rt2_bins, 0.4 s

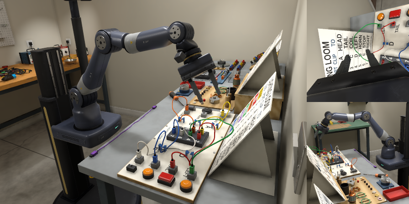R 745 -107 253, 50 -19 -84, -85 -29 -44, 50. Base. Camera 924 -781 511, -46 81 -37, 88 48 -6

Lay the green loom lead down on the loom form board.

0 141 140 107 104 137 179 194 128 128 128
